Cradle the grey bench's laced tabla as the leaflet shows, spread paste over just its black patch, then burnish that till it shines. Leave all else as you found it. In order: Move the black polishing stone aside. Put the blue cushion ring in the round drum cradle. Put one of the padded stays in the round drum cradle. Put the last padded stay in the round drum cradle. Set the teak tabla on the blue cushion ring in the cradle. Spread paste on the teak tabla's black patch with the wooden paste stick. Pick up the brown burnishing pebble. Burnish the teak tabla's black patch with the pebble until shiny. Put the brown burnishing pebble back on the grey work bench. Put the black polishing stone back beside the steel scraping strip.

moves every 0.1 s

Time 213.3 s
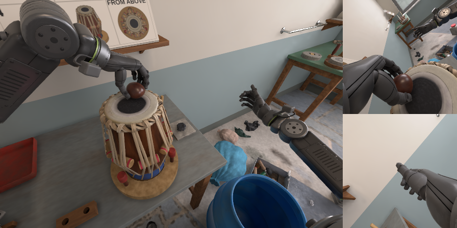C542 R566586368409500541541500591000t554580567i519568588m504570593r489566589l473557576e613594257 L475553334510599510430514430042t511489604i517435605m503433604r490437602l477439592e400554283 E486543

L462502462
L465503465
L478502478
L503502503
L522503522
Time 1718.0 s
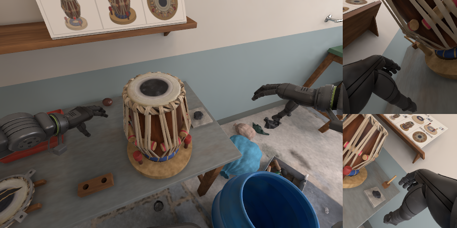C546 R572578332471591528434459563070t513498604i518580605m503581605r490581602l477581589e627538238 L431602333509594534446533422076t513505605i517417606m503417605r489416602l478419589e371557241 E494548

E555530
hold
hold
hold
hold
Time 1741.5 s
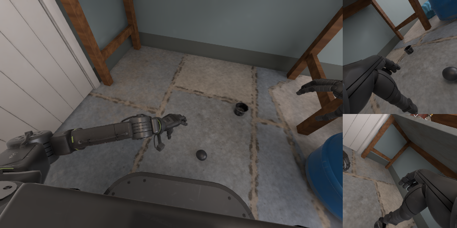C554 R594576314478591534451459577070t513498604i518580605m503581605r490581602l477581589e625535210 L505637327526596512426527439081t512509604i518415605m503413606r489412602l477413586e404596288 E508555

L459470518507494498500
L467476514505495498500
L476484510504496499500
L487491506
hold
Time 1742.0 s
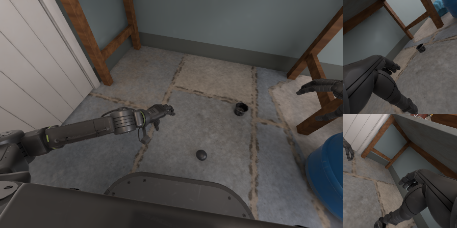C554 R594576314478591534451459577070t513498604i518580605m503581605r490581602l477581589e625535210 L492627333527594521431534436081t512509604i518415605m503413605r489412602l477413586e394588283 E508555

hold
hold
hold
hold
hold
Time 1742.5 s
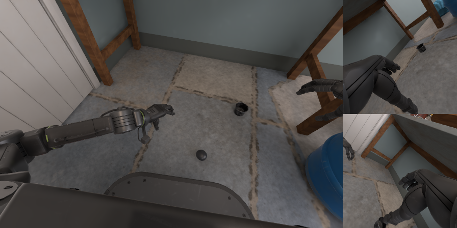C554 R594576314478591534451459577070t513498604i518580605m503581605r490581602l477581589e625535210 L492627333527594521431534436081t512509604i518415605m503413605r489412602l477413586e394588283 E508555

hold
hold
hold
hold
hold
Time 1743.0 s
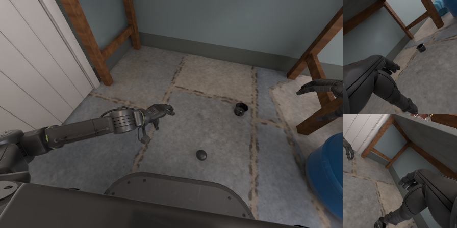C554 R594576314478591534451459577070t513498604i518580605m503581605r490581602l477581589e625535210 L492627333527594521431534436081t512509604i518415605m503413605r489412602l477413586e394588283 E508555

done
